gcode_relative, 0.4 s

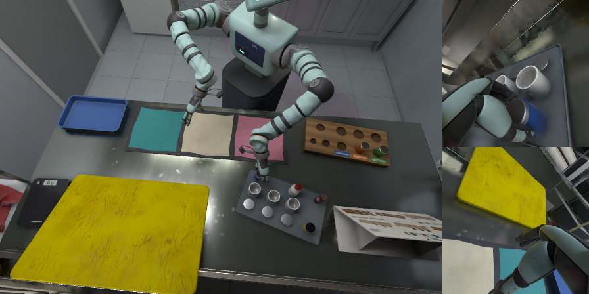R 558 63 194, 0 0 -100, 100 0 0, 81, tips 13 -10 103, 18 89 104, 3 90 105. L 521 439 61, 0 1 -100, -45 -90 -1, 41, tips 12 -11 105, 18 -64 105, 3 -64 105. Base. Camera 906 530 1055, -33 -29 -90, -68 73 1

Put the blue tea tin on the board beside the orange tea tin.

T2 G91 G1 X-14.2 Y7.6 Z47.1 A-0.1 B0.0 C-1.5 S26.1
